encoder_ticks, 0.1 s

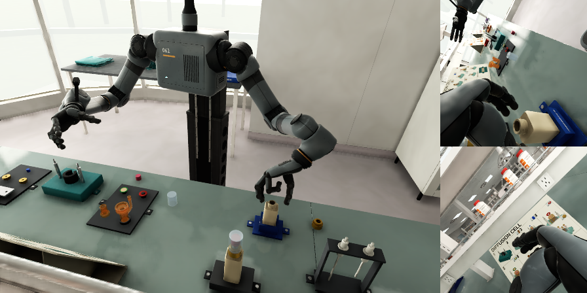R joints 7 33 -8 104 -96 33 -140, 581 -88 305, 19 97 -13, 98 -20 -6, 96, tips 17 -13 122, 29 106 124, 6 107 125, -18 107 121. L joints -10 35 35 106 78 -95 -96, 420 502 127, 40 10 -91, -22 98 1, 58, tips 17 -9 124, 27 -84 125, 6 -84 125, -13 -42 61. Torso joints 762. Camera 1027 576 669, -78 -34 -52, -41 91 3
2129,2420,1954,3234,955,2420,460,96,17,-13,122,29,106,124,6,107,125,-18,107,121,1939,2446,2449,3255,2932,966,951,58,17,-9,124,27,-84,125,6,-84,125,-13,-42,61,762

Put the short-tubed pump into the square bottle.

2131,2420,1953,3232,953,2420,461,96,17,-13,122,29,106,124,6,107,125,-18,107,121,1967,2468,2474,3239,2895,997,1046,59,17,-9,124,27,-84,125,6,-84,125,-13,-41,65,762
